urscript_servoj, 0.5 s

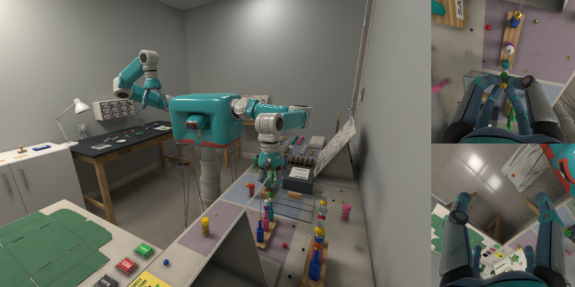R joints 107 36 -50 96 115 -114 2, 349 -60 398, 0 0 -100, 0 100 0, 126, tips 0 -73 123, 72 0 123, 0 72 123, -72 0 123. L joints 39 83 -31 89 -97 95 -21, 439 554 148, 2 8 -100, 83 -56 -2, 11, tips 0 12 122, 12 0 123, 0 -12 123, -12 0 123. Torso joints 424. Base. Camera 1051 728 496, -81 -51 -29, -53 85 -5
servoj([1.8735, 0.6308, -0.8701, 1.6770, 2.0035, -1.9877, 0.0429]) # right
rq_move(0) # right
set_thumb([0.000, -0.073, 0.123]) # right
set_index([0.072, 0.000, 0.123]) # right
set_middle([0.000, 0.072, 0.123]) # right
set_ring([-0.072, 0.000, 0.123]) # right
servoj([0.6891, 1.4557, -0.5328, 1.5483, -1.6900, 1.6539, -0.3675]) # left
rq_move(233) # left
set_thumb([0.000, 0.012, 0.122]) # left
set_index([0.012, 0.000, 0.123]) # left
set_middle([0.000, -0.012, 0.123]) # left
set_ring([-0.012, 0.000, 0.123]) # left
set_torso([0.424])
set_base([0.000, 0.000, 0.0000])

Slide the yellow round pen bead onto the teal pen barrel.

servoj([0.6879, 1.4581, -0.5318, 1.5484, -1.6883, 1.6536, -0.3690]) # left
rq_move(217) # left
set_thumb([0.000, 0.017, 0.122]) # left
set_index([0.016, 0.000, 0.123]) # left
set_middle([0.000, -0.016, 0.123]) # left
set_ring([-0.016, 0.000, 0.123]) # left
